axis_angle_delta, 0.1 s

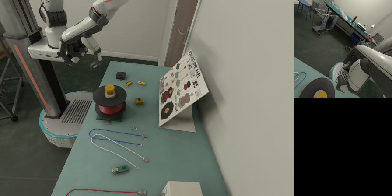R 382 -444 258, 1 0 -100, -100 -4 -1, 34, tips 22 28 162, 22 105 163, 9 62 105, -14 57 94, -30 56 84. Base. Camera 624 -958 574, 6 75 -66, 99 2 11

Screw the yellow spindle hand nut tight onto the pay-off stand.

position: -0.6 -0.1 0.0; rotation: 0.14 0.97 -0.19 0.8; gripper: 3.5; thumb: 0.0 0.0 0.0; index: 0.0 0.0 0.0; middle: 0.0 0.0 0.0; ring: 0.0 0.0 0.0; little: 0.0 0.0 -0.1
base: 0.0 0.0 0.0
